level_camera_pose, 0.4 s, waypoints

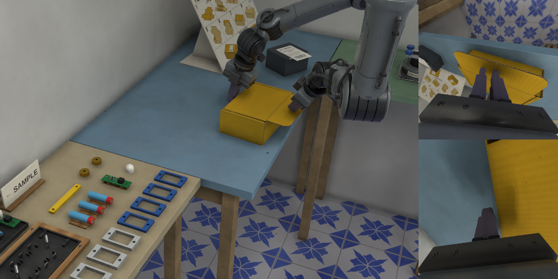R 105 850 1560, -22 97 13, 83 26 -49, 0. L 292 810 1453, -24 78 57, -64 32 -70, 14. Base. Camera 913, 2 54 84, 100 -4 0
R526712640478597513583526451000 L573702613476578557436532430014 B500500500

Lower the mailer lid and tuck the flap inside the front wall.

L571710614476579557436532430014
